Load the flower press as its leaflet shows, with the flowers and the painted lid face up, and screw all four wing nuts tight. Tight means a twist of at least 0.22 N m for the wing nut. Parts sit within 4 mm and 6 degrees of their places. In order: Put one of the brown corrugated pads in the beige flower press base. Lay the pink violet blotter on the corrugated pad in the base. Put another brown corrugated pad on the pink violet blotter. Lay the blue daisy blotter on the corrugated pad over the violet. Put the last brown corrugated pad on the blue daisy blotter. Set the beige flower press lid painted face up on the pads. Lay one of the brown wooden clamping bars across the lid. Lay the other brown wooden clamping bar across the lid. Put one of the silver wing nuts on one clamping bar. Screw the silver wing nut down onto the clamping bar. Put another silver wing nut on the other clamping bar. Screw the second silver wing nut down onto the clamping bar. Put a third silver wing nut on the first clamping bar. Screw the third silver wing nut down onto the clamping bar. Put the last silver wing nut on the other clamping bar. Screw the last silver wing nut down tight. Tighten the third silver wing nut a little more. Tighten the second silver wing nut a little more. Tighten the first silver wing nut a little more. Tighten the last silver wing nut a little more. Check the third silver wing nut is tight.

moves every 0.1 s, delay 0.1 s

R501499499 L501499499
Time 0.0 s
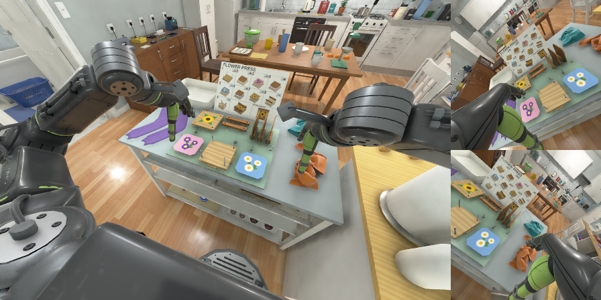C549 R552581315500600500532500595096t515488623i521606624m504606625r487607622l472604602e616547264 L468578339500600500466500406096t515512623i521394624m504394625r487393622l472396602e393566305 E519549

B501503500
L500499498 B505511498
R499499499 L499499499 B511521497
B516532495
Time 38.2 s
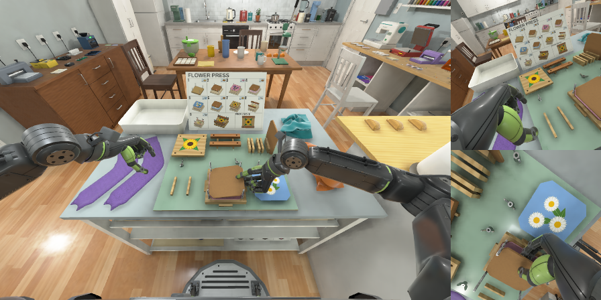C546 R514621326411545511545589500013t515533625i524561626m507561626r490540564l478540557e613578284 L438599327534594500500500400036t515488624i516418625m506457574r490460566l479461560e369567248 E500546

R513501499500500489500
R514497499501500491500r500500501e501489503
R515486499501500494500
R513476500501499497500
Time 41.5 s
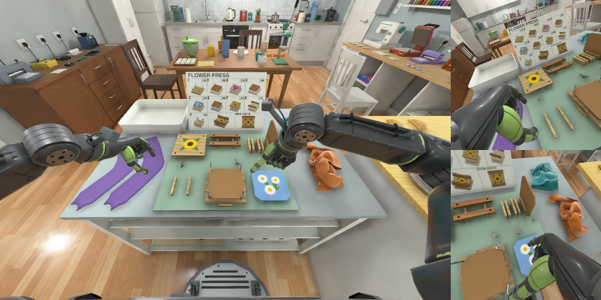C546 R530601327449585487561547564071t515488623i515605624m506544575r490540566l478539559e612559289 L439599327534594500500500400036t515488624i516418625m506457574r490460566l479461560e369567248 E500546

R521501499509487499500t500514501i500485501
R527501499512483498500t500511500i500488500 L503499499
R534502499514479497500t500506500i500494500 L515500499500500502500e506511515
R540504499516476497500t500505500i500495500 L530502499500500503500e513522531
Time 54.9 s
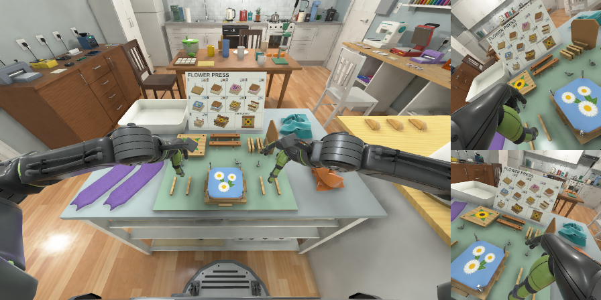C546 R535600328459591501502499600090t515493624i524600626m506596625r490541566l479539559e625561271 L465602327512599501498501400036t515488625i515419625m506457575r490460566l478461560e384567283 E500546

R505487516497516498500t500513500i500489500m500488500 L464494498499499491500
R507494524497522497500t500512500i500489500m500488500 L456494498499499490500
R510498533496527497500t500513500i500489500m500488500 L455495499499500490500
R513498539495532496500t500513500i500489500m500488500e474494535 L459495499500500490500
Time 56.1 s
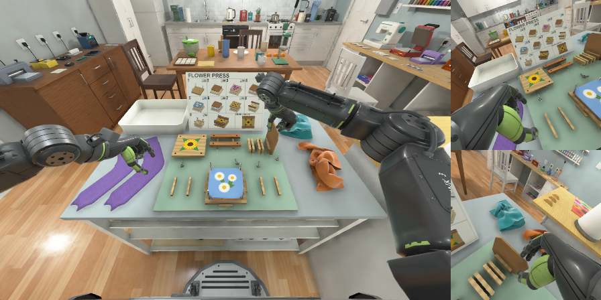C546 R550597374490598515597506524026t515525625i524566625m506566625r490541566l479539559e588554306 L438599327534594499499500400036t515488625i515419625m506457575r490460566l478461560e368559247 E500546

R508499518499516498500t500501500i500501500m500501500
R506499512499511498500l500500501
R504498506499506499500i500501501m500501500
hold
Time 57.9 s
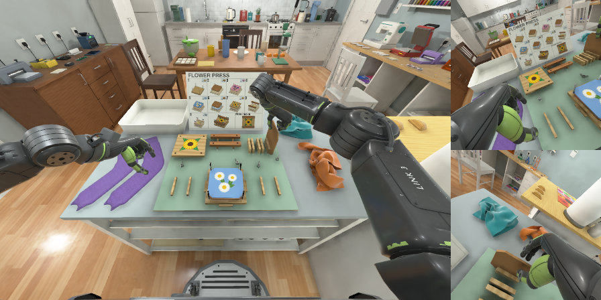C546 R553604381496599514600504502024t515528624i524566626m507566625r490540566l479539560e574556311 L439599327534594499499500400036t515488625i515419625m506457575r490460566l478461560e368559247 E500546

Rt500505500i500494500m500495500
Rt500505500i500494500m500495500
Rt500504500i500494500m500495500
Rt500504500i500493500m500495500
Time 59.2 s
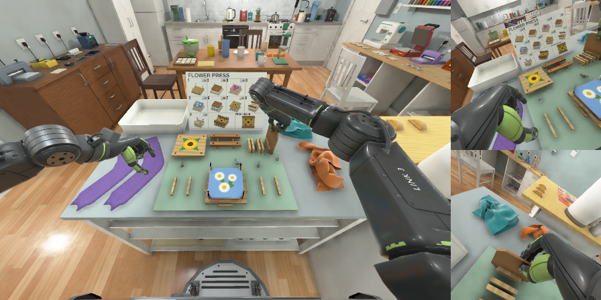C546 R553606381496599514600504502000t515538624i524553626m506554625r491540564l479539557e574557311 L439599327534594499499500400036t515488625i515419625m506457575r490460566l478461560e368559247 E500546

R499463495500500504500l500500498e504479498
R498466492500500509500r500500497l500500498e511482496
R495478486500500517500e522486493
R491491481500500524500r499500497l500501498e532494489 L502498499
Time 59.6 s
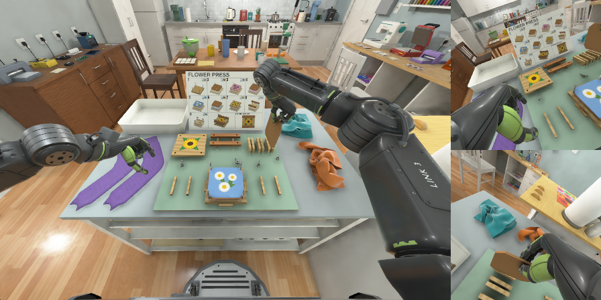C546 R552592380490598514599510502000t515538624i525552626m506554625r491540561l479540555e577550310 L439599326534594499499499400036t515488625i515419625m506457575r490460566l478461560e368559247 E500546

R489498477499500528500
R487497474499499531500
R486498473500500531500r500501499l500501498
R484500472500500529500
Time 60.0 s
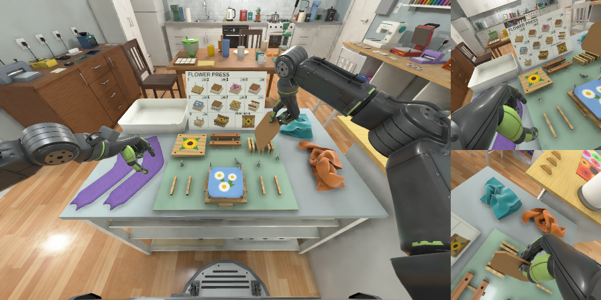C546 R545588369448584513585552502000t515538624i525552626m506554625r490540558l478541553e596553302 L439598327534594499499500400036t515488625i515419625m506457575r490460566l478461560e368559247 E500546

R479506466500500525500
R474511460499500521500r500501499
R470514457499499518500
R469515456500499517500
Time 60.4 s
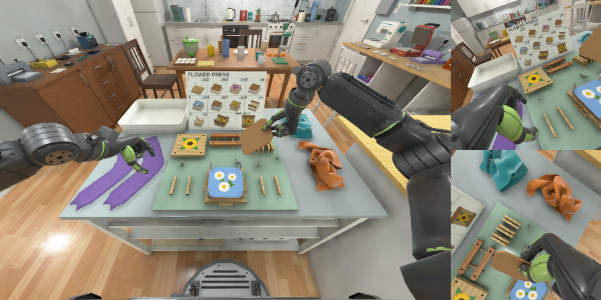C546 R536590357425564514565576501000t515538624i525552626m506554625r490541557l478541551e605561295 L439598327534594499499500400036t515488625i515419625m506457575r490460566l478461560e368559247 E500546

R469516456500500517500r500502499
R469515456499500517500
R470515457499499516500
R473515461500499514500
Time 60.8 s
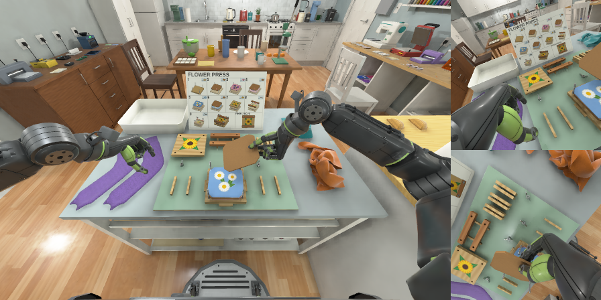C546 R522595338411544513545589501000t515538624i525552626m506554625r490543556l478541551e612571287 L439598327534594499499500400036t515488625i515419625m506457575r490460566l478461560e368559248 E500546

R481517472500500510500
R490517484499500506500
R496511493
R499504497
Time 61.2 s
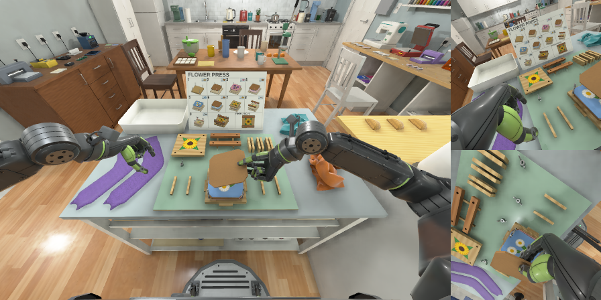C546 R513602326406531513531595500000t515538624i525552626m506554625r490543556l478541551e615578282 L439598327534594499499500400036t515488625i515419625m506457575r490460566l478461560e368559248 E500546

hold
hold
R500502499500502501500
R500505499500505501500
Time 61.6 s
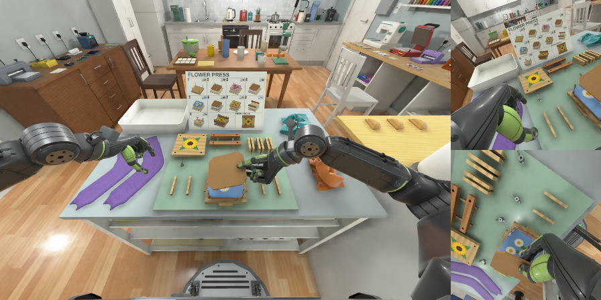C546 R513603326405530513530595500000t515538624i525552626m506554625r490543556l478541551e615578282 L439598327534594499499500400036t515488625i515419625m506457575r490460566l478461560e368559248 E500546

R500511499
R500515499
R501517500
R501518499
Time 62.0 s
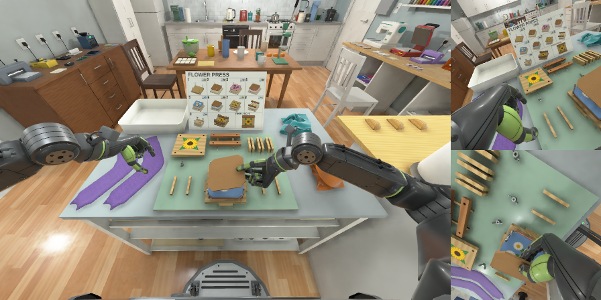C546 R513610326406529517530596499000t515538624i525552626m506554625r490543556l478541551e615582280 L439598327534594499499500400036t515488625i515419625m506457575r490460566l478461560e368559248 E500546

R501516499501500499500t503515495m499495498
R500514499501501498500
R500509499500501496500i497491496
R500505499499500494500t502511496i497493497m500496497
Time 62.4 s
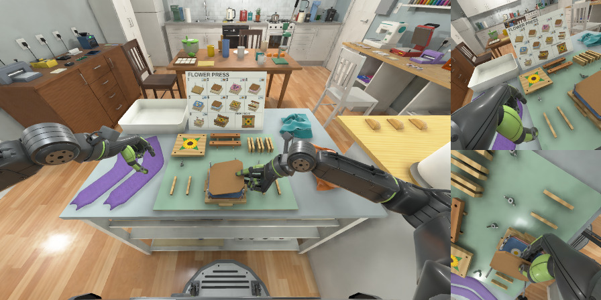C546 R512616326407532517532595499000t515538624i525552626m506554625r490543556l478541551e614584280 L439598327534594499499500400036t515488625i515419625m506457575r490460566l478461560e368559248 E500546

Rt501504499i499498499m500498499
R500500499t500499500i500501500m500501500
Rt500497500i501503500m500503500
R501499499t500495500i500505500m500505500 L501499499
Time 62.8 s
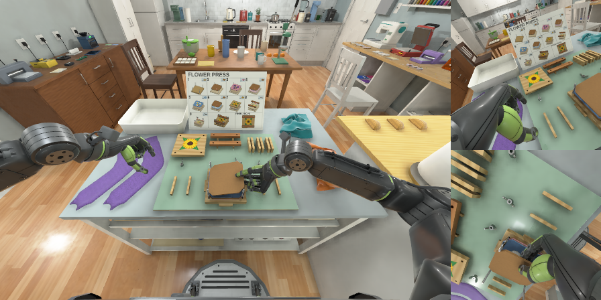C546 R513617326408536517536593498003t515537625i524554626m506555625r490543556l478541551e613584281 L439598327534594499499500400036t515488625i515419625m506457575r490460566l478461560e368559248 E500546

Rt500494500i500509500m500506500r500498504l500500503
Rt500497500i499506500r500499504l500499503
Ri499503499m500502500r500498507l501498506
R501499499501501499500t500501500
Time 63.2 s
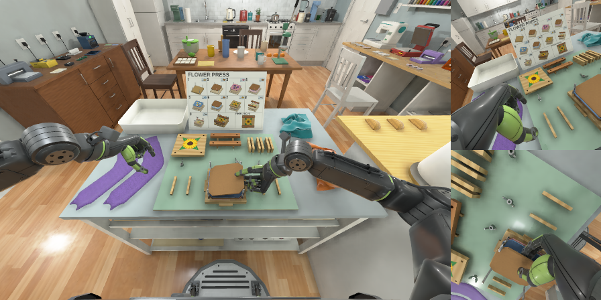C546 R513617326408536517536593498015t515532624i524562626m506561625r490541560l478540555e613584281 L439598327534594499499500400036t515488625i515419625m506457575r490460566l478461560e368559248 E500546

R504501499501501494500i500499500r500500503l500500503
R506502499500500490500r500500502l500500502
R508502499500500488500r500500502l500500502
R510503499500500487500
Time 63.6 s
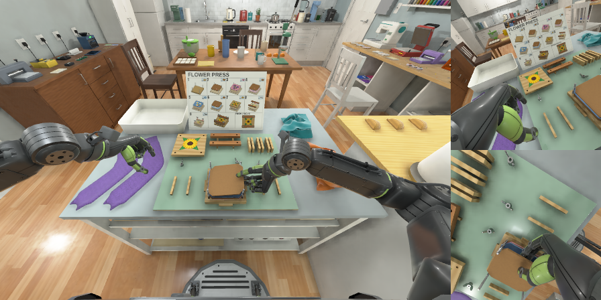C546 R514618326412545518545589499014t515532625i524561626m506561625r490541564l478540558e612583283 L439598327534594499499500400036t515488625i515419625m506457575r490460566l478461560e368559248 E500546

R513501499500500488500r500500502
R515497500500500491500
R515486499500499495500
R513476499501498497500
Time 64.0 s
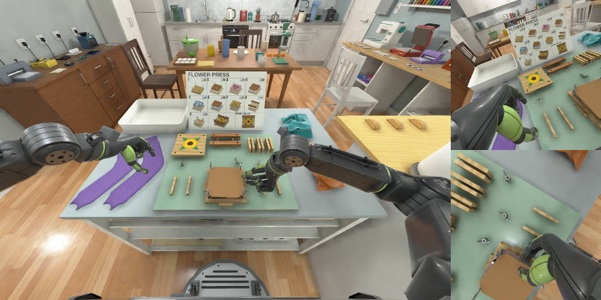C546 R520619326420558518558581499014t515532625i524561626m506561625r490541566l479539559e611580285 L439598327534594499499500400036t515488625i515419625m506457575r490460566l478461560e368559248 E500546

R510476499503493495500e504483502
R507482500505487493500
R507485501507481490500
R507485501509478487500
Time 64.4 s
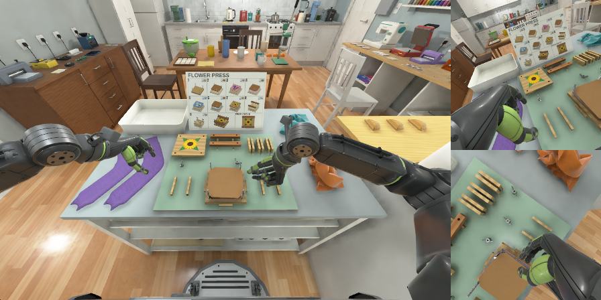C546 R524611326423564510564576512014t515532625i524561626m506561625r490541566l479539559e612574286 L439599327534594499499500400036t515488625i515419625m506457575r490460566l478461560e368559248 E500546

R508483501510475486500
R507482500510475486500
R506484500509478487500
R505487500507482490500
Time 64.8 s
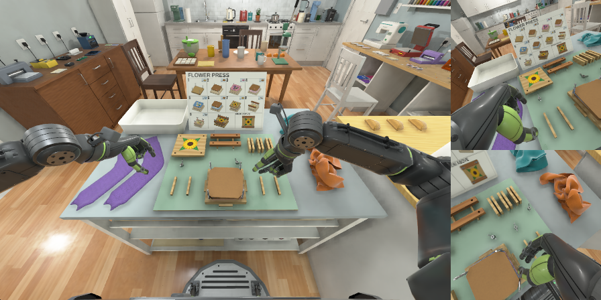C546 R528604326439579494567555550014t515532625i524561626m506561625r490541566l479539559e611567290 L439599327534594499499500400036t515488625i515419625m506457575r490460566l478461560e368559248 E500546

R504491499505486493500
R503493499504491495500
R502496499502496497500
hold
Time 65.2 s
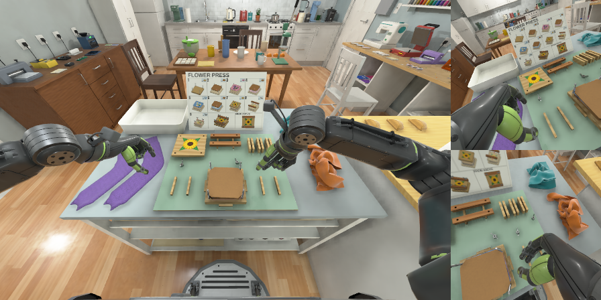C546 R530601326447584490563546562014t515532625i524561626m506561625r490541566l479539559e611565290 L439599327534594499499500400036t515488625i515419625m506457575r490460566l478461560e368559248 E500546

R501499499500500500500
R501499499
hold
Rt500496501i500507502m500496498
Rt499482503i498521503m499486486
Rt500467501i496534501m499482468
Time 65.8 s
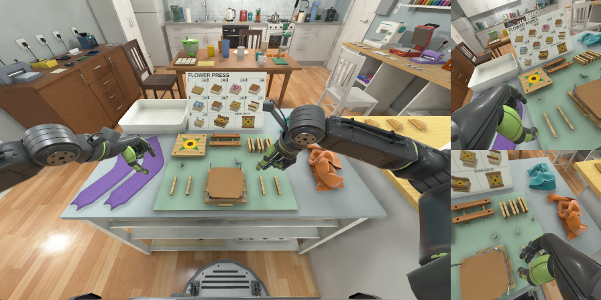C546 R530601326448585490563546563020t515527626i524569628m506555621r490541566l479539559e611565290 L439599327534594499499500400036t515488625i515419625m506457575r490460566l478461560e368559248 E500546

Rt501463497i493536496m500489459
Rt501472496i493524495m501498467
Rm501501482
Rm501500493
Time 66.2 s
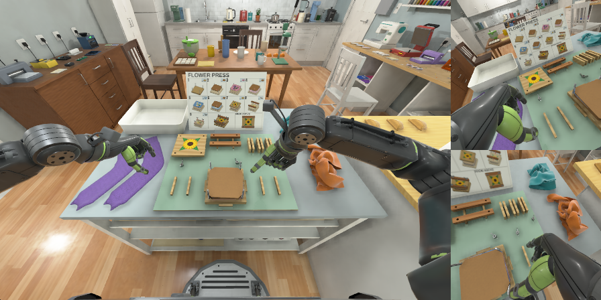C546 R530601326448585490563546563070t515489623i516604624m506545577r490541566l479539559e611565290 L439599327534594499499500400036t515488625i515419625m506457575r490460566l478461560e368559248 E500546

Rm500499497
Rt500510501i500494501 L500499501t500506499i500493500
Rt500516501i500489501 L500500512500500501500t500507499i500492500
Ri500486501 L500502526500500502500t500506500
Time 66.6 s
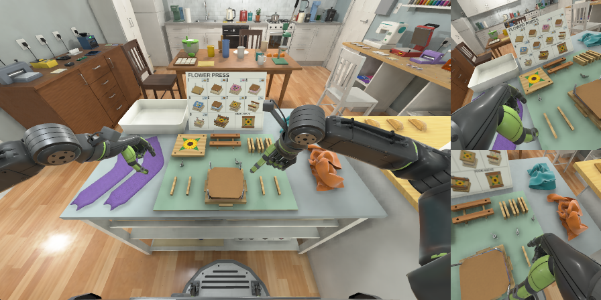C546 R530601326448585490563546563059t516497624i515599625m506544574r490541566l479539559e611565290 L439599329534594499499499400043t515493624i515413625m506457575r490460566l478461560e368560250 E500546

Rt500503501i500495501r500500499 L499504541500500503500
R499500502501499500500t500509501i500489501m500500498r500500498l500500499 L498506551500500504500e515512542
R490500510502495499500t500502500i500497500m501500500r500499500l500499500 L498506555500500505500e519508545
R480500521504491497500m500500501e480498518 L498506557501499505500
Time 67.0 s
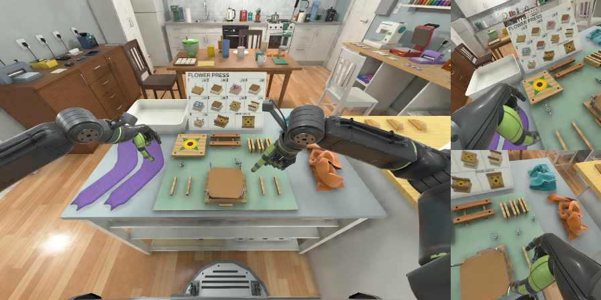C546 R528601328448585490561545565043t516507625i515587626m506544573r490540565l478539559e609565292 L438602350529596498499499400047t515496625i515411625m506457575r490460566l478461560e374565267 E500546

R469500532507487495500m500500501e470497525 L498506557501499505500
R462500540510483494500e464495527 L497507556501499505500
R458502543510481494500 L497512552501499504500
R457501545510481494500 L498517544501499504500
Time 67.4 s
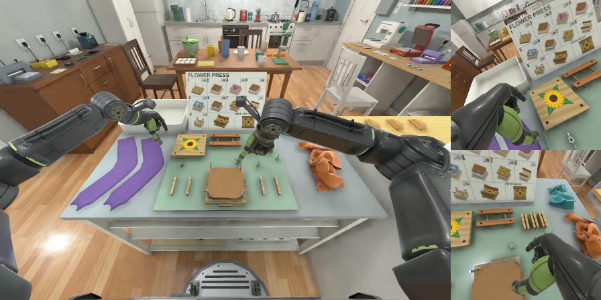C546 R515602342457589489549534580046t516505625i515589626m506544574r490540566l478539559e598563300 L437606371524597498500498400047t515496625i515411625m506457575r490460566l478461560e383567280 E500546

R457501545511481494500 L499526528
R457501545512481494500 L500533512
R457501545511481494500 L500533502
R457501545511482494500e449496512 L500526499
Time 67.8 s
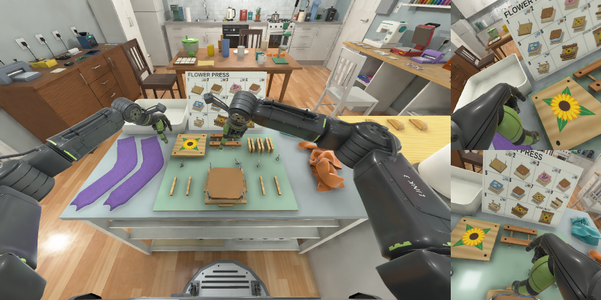C546 R494604364470595492523515596047t516505625i515589626m506544574r490540566l478539559e574562310 L436620381521598499500499400047t515496625i515411625m506457575r490460566l478461560e392573288 E500546

R460504543511482494500e452497507 L500514499
R464509539510483495500e452502504
R476522526507489497500e465511500
R489534512505495499500e481519498
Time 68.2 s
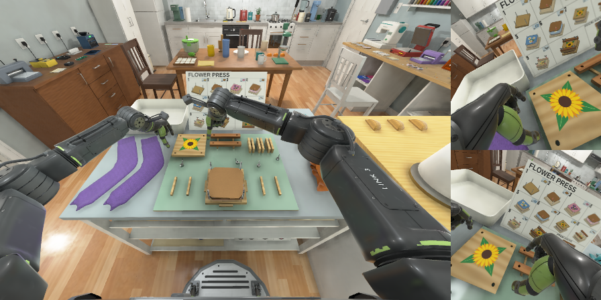C546 R479609380478598498501503600047t516505625i515589626m506544574r490540566l478539559e555563312 L436624381521598499501499400047t515496625i515411625m506457575r490460566l478461560e393574288 E500546

R498536503e491521498
R501529500e495516498
R501516499
hold
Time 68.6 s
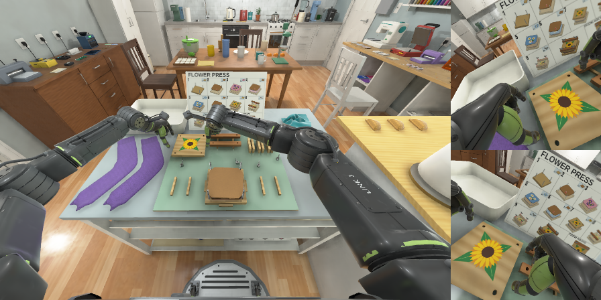C546 R478621382478598500499500600047t516505625i515589626m506544574r490540566l478539559e553569311 L436624381521598499501499400047t515496625i515411625m506457575r490460566l478461560e392574288 E500546

hold
hold
hold
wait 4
R502506498 L501507498500501501500
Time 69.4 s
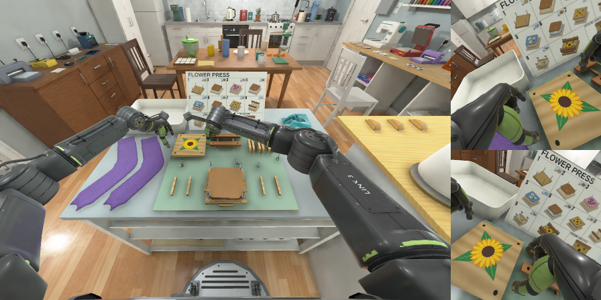C546 R478621382478598500500500600047t516505625i515589626m506544574r490540566l478539559e553569311 L436624381521598499501499400047t515496625i515411625m506457575r490460566l478461560e392574288 E500546

R502514498 L501514498
R501517498 L502517498
R499515498 L502514499501500500500
R499512498500500499500 L502512499
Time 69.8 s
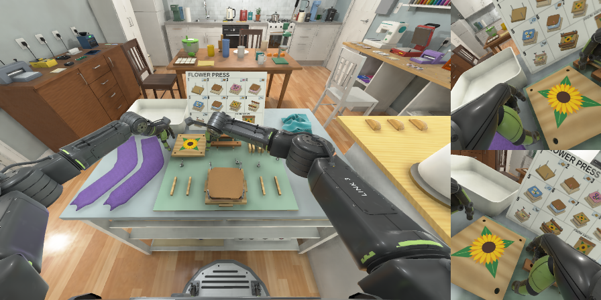C546 R478627381478597500499500600047t516505625i515589626m506544574r490540566l478539559e552572311 L437630381520598499500499400047t515496625i515411625m506457575r490460566l478461560e393577288 E500546

R499510498 L503510499
R497505499 L506505499
R496501499 L507500499
R495499498 L507498499
